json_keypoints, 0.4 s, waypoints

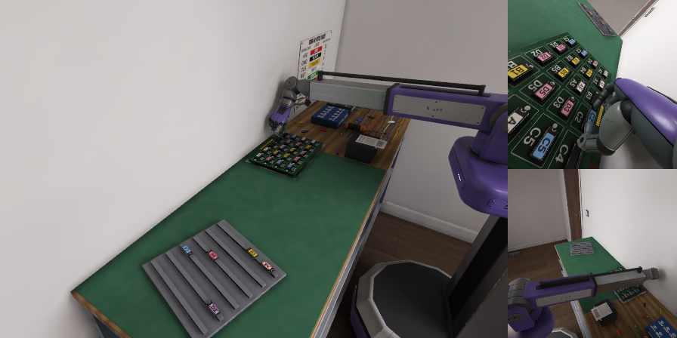R 793 -138 38, 4 0 -100, 19 98 1, 10, tips 17 25 104, 17 69 105, 7 32 69, -8 29 64, -17 31 56. Base. Camera 471 1022 654, 30 -78 -55, -93 -37 2
{"arm": {"points": [788.1, -138.0, 158.0, 789.8, -152.7, 38.0, 795.6, -122.8, 38.3], "thumb": [16.9, 25.4, 104.4], "index": [17.3, 69.3, 105.2], "middle": [6.8, 32.4, 69.4], "ring": [-8.1, 28.7, 63.7], "little": [-17.2, 31.2, 56.3]}, "base": [0.0, 0.0, 0.000]}

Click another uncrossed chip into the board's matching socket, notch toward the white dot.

{"arm": {"points": [790.4, -137.7, 155.4, 792.3, -147.2, 35.4, 796.2, -127.6, 35.6], "thumb": [16.6, 31.5, 101.9], "index": [18.3, 61.3, 101.2], "middle": [6.7, 32.4, 70.1], "ring": [-8.6, 28.9, 62.6], "little": [-16.3, 31.2, 57.3]}, "base": [0.1, 0.5, 0.000]}
